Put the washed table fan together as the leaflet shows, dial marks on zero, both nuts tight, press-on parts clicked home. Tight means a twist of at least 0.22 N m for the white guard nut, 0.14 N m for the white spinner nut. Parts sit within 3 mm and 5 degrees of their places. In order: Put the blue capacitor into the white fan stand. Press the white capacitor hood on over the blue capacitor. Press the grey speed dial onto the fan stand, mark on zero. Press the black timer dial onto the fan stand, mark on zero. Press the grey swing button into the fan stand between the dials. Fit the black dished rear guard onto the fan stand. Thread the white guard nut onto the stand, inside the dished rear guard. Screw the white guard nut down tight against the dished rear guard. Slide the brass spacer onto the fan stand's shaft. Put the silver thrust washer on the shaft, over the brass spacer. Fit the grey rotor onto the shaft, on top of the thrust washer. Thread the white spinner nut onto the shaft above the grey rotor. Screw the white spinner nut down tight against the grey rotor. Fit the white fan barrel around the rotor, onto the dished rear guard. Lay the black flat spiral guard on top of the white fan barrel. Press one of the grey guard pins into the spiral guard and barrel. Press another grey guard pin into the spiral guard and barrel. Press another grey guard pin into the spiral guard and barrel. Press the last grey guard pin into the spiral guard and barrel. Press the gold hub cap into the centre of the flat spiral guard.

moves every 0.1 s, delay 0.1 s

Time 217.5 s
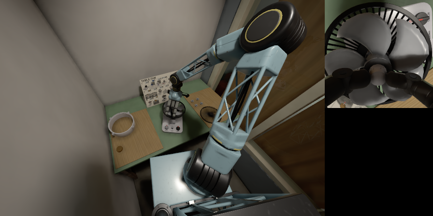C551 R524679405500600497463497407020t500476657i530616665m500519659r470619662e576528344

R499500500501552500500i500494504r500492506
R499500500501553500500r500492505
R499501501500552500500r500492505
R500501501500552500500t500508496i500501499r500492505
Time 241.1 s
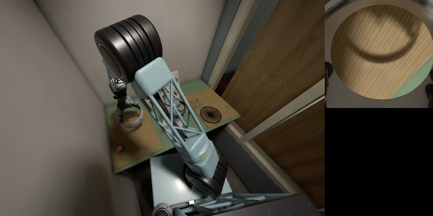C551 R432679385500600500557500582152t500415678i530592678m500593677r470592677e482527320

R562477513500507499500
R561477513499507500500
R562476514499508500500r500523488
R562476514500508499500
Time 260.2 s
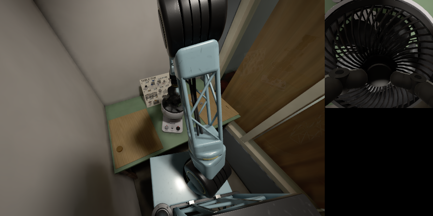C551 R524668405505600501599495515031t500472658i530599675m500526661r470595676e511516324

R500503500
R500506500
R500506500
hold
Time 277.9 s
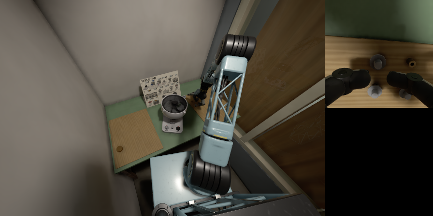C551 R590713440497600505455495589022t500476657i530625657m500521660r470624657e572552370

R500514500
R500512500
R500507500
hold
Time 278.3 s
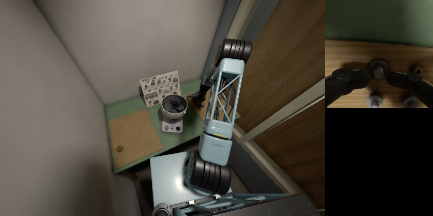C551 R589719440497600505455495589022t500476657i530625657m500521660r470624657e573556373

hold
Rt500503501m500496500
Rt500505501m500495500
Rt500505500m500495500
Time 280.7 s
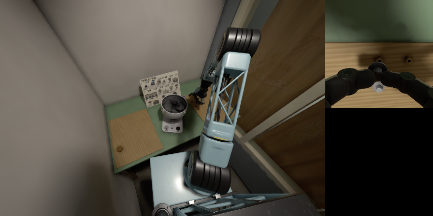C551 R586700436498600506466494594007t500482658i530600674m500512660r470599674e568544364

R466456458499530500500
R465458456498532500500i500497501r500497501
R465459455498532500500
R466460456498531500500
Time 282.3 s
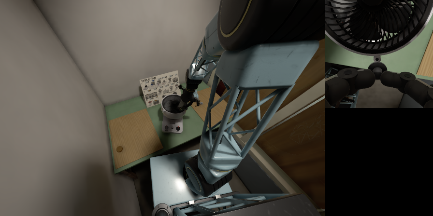C551 R543658382503600502584497554006t500482658i530596676m500512661r470595676e535504301

hold
hold
hold
hold
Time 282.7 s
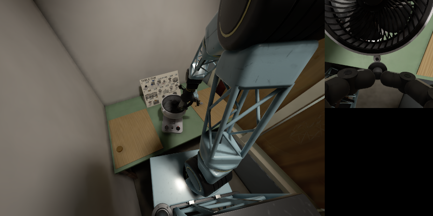C551 R543658382502600502584497554006t500482658i530596676m500512661r470595676e534504302

R500510500499500500500
R500519500
R500520500
R500513500
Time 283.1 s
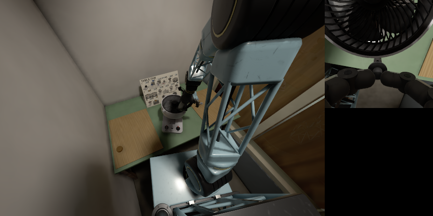C551 R543663382502600501584497554006t500482658i530596676m500512661r470595676e533505306

R500510499
R500509500
R500506501
R500502500
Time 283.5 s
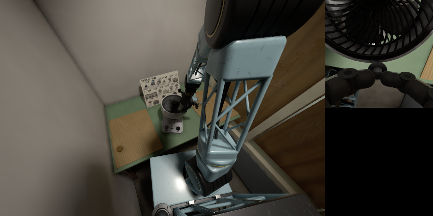C551 R543667382502600501584497554006t500482658i530596676m500512660r470595676e532507310

hold
hold
R500504500t500511493i500501500m500482489r500502500
R500508499t500514492m500478486r500501500
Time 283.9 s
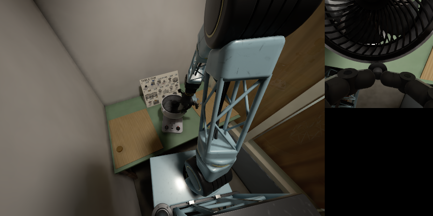C551 R543667383502600501584497554006t500482658i530596676m500512660r470595676e531507311

R500511500t500514491i500499500m500478485
R500511500t500515491m500477485r500499500
R500513500r500499500
R500514500
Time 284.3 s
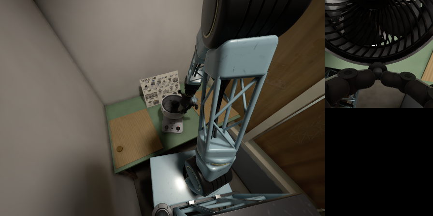C551 R543670383502600501584497554007t500483658i530595676m500513660r470595676e531508314

R500511500
R500510500
R500506500
R500502500
R500499500
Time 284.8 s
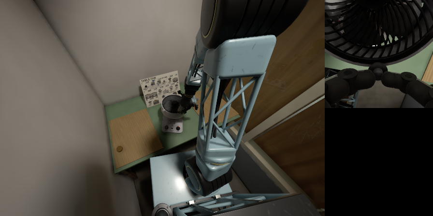C551 R543671383502600502584497554007t500483657i530595676m500513659r470595676e531508314

R500496500
R500496500
hold
hold
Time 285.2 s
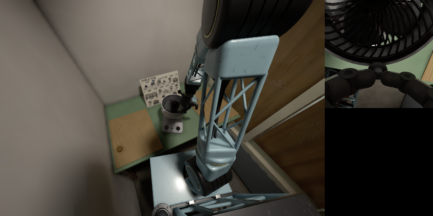C551 R543670382502600501584497554006t500483659i530595676m500512661r470595676e531508313

hold
R500500500t500508496m500487493
R500502500t500500499m500499500
Rt500499500m500501500
R500501500t500499500
R500497500t500498500m500502500
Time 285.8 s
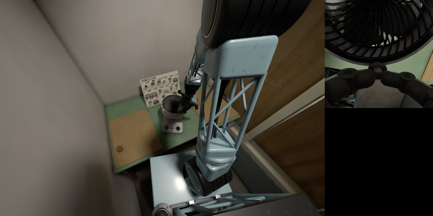C551 R543670383502600501584497554007t500482659i530595676m500512661r470595676e531508313

R501490500m500502500
R503479503t500495500i500509496m500506500r500509496
R507474510t500493500i500519490m500508500r500519490
R518486528500500499500t500495499i500520489m500507499r500520489
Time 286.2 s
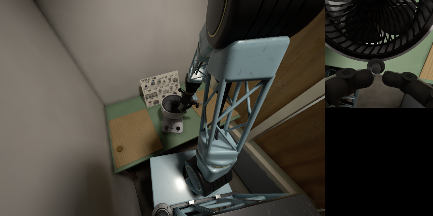C551 R544664383502600501584497554013t500479659i530599674m500516661r470599674e532506310

R529503545t500498499i500518488r500516489
R536515555i500513490r500511491
R538518555r500508493
R538518554501501499500i500505495r500507494e502527555
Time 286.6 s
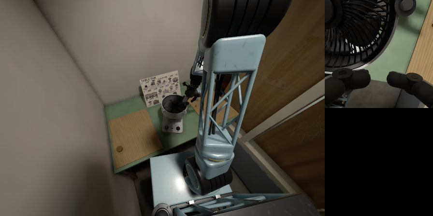C551 R556665401503600501584497554022t500476658i530621661m500521660r470619662e532510321

R537519556e505529552
R536519556i500502498e510530550
R538518555e515531547
R538518555r500501499e516533545
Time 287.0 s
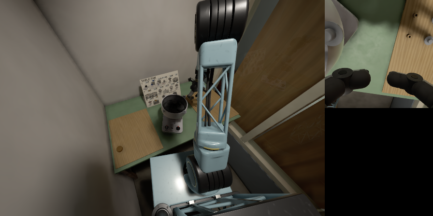C551 R571673423504600500584497553022t500476658i530624657m500522660r470624658e535522343

R537518556
R537519556502500499500
R537521554
R534529550
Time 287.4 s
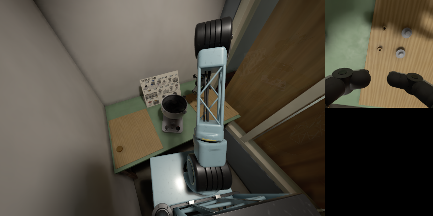C551 R586680446504600501584496553022t500476658i530625657m500522660r470624657e542537362

R530539545
R522549533
R513553520
R505546509
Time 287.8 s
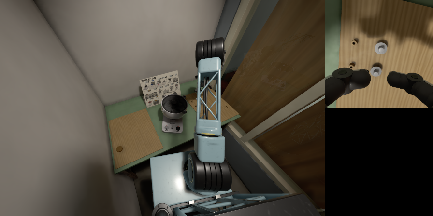C551 R597697462504600500584496553022t500476658i530625657m500522660r470625657e550557377

R502534503
R500518501
hold
R499500500
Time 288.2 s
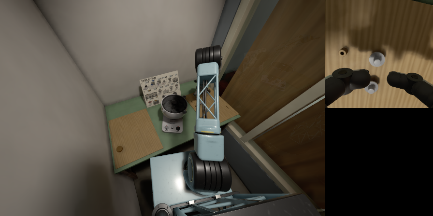C551 R598709464504600501584496553022t500476658i530625657m500522660r470625657e553567383

hold
hold
R500509500501491500500
R500517500501482500500
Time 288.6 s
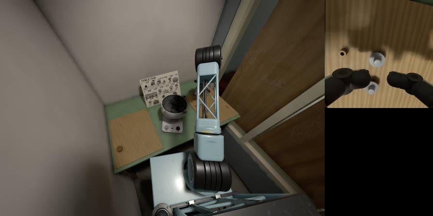C551 R598709464505600502584495554022t500476658i530625657m500522660r470625657e553566383

R500522500500484500500
R500519500500491500500
R499517500
R500514500501499500500t500502500m500498500
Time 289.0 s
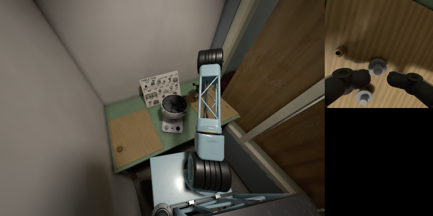C551 R598717464504600503572495569022t500476658i530625657m500522660r470625657e557570384

R500508500t500505500m500495500
hold
Rm500495500
Rt500503500m500495500
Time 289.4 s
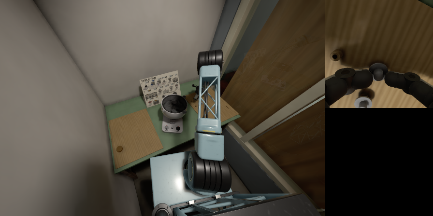C551 R598720464504600504572494569014t500480658i530625657m500518660r470625657e558572385

Rt500503500m500495500
Rt500503500m500495500
Rt500501500m500499500
Rt500501499i500498502m500496498r500498502
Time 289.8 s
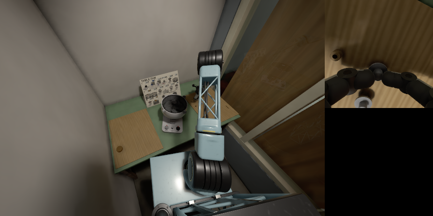C551 R598720464504600504572494569008t500482658i530625657m500514661r470625657e558572385

Rt500502498i500494505m500495497r500495504
Rt500503498i500493506m500494497r500494505
Ri500493506r500493505
Ri500493505r500495504
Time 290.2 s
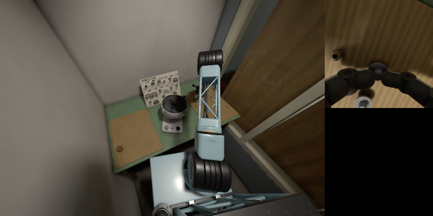C551 R598720464504600504572494569007t500483657i530619661m500513660r470620661e558572385

Ri500494505m500494497r500495504
Rt500504499i500495504m500493497r500495504
R500500500t500504498i500494504m500492496r500494505
R500497500t500505498i500497502m500491496r500492505
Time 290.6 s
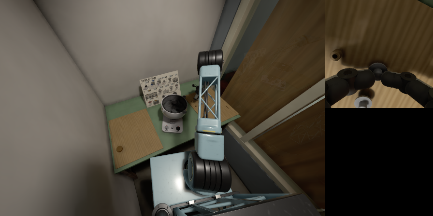C551 R598720464504600504572494569007t500483658i530613667m500513660r470614665e558572385

R500492500i500498502m500490495r500492505
R500480500t500506497i500496502r500493504
R496470498t500507496m500489494r500492504
R482462493i500496502m500488494r500492504
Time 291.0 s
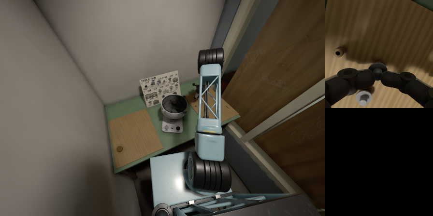C551 R598714464504600504572494569007t500483658i530608670m500513660r470605671e557569384

R466460488t500508496i500494503r500493504
R454460484i500492504r500495503
R449463481
R448465480i500493503m500488493r500497501
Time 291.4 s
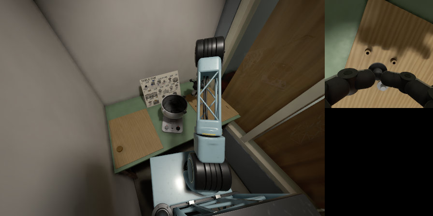C551 R584699459504600505572494569007t500483658i530600674m500513661r470597675e549555376

R447466480
R446466479498499501500
R446466480
R446466480
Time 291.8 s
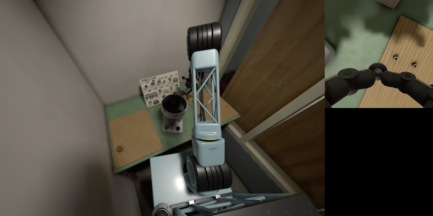C551 R562685450503600504571495570007t500483658i530595676m500513661r470595676e536541365

R446466480
R447465480
R447465480
R447466480
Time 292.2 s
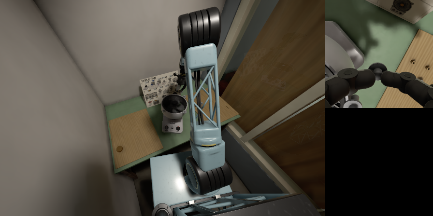C551 R540670442503600504571495570007t500483658i530595676m500513661r470595676e525530352

R446466480
R447466480498500501500
R448468481
R454480483
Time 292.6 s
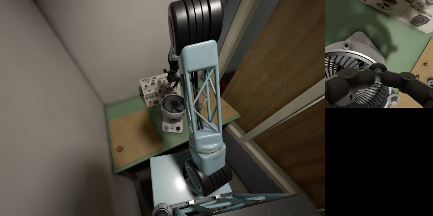C551 R519656434503600503572496570007t500483658i530595676m500513661r470595676e517522338

R461495486
R477511492
R491518498
R500515500
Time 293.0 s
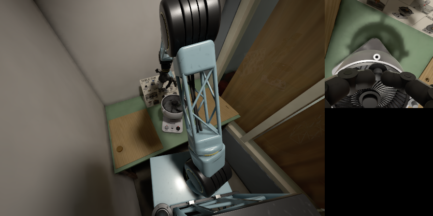C551 R505655429503600503571496570007t500483658i530595676m500513661r470595676e513520332

hold
hold
hold
hold
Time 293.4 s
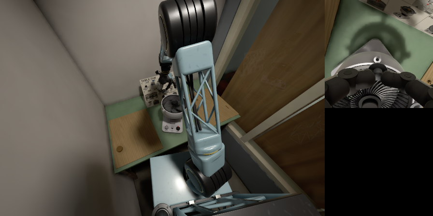C551 R505658429503600502571496570007t500483658i530595676m500513661r470595676e512521334

R500509500500499500500
R500518500
R501520500
R501515500
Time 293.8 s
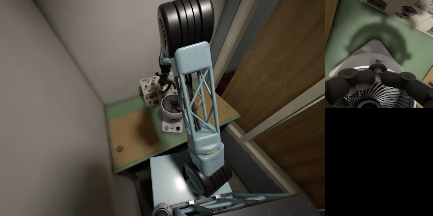C551 R505663429503600502571497571007t500483658i530595676m500513661r470595676e511522336

R501510500
R500509500
hold
hold
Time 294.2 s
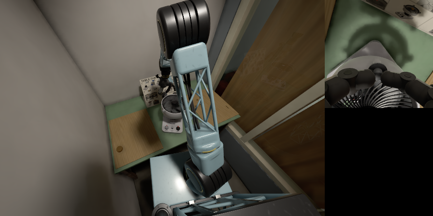C551 R506667429503600502571497571007t500483658i530595676m500513661r470595676e510524338

hold
R500505500t500511494i500501500m500482489r500501500
R500508500t500514492m500478485
R500511500i500500501m500477485
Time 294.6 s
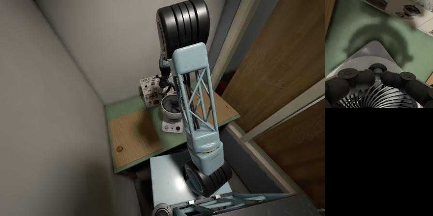C551 R505668429503600503571496571007t500483658i530596676m500513661r470596676e510524339

R500512500r500499500
R500513499i500498501
R500514500e494506506
R500511500
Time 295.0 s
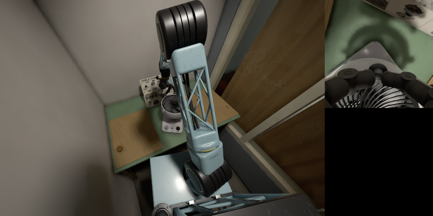C551 R505670430502600503571496571007t500483658i530595677m500513660r470595676e510525341

hold
R500507500
R500503500
R500499500
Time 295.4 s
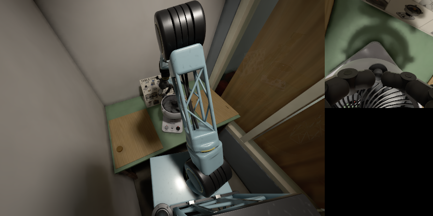C551 R505671430502600503571496571007t500483657i530594677m500513660r470595676e509526340

R500496500
R500496500
hold
Rt500515490m500477484
hold
Rt500511493m500482489
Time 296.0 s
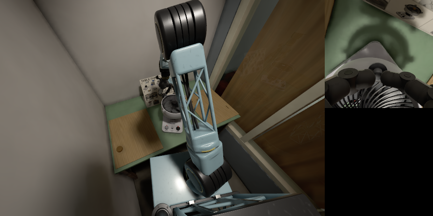C551 R505670429503600502571497571006t500483659i530594677m500512661r470595676e509525339

R500499500t500504498m500493497
R500501500t500499500m500501500
R500502500
R500501500t500498500
R500497500m500502500
R501490499t500496500m500504500
R502478500t500494500i500510495m500508500r500510495
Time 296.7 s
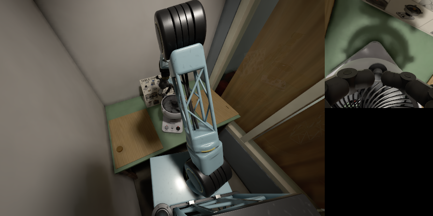C551 R505670429503600502571496571008t500482659i530594677m500513661r470595676e509525339

R507470501t500494499i500517491m500508499r500519489
R525471505t500497499i500523486
R544479509i500519487m500502499r500515490
R559495511i500512490r500510493
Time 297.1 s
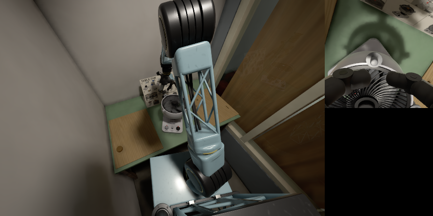C551 R510659430503600503571496571022t500476658i530609669m500521660r470610668e513521335

R563508512i500508493r500508494
R564515512r500506496
R564515513i500504497r500505496
R565515512501500499500r500504497
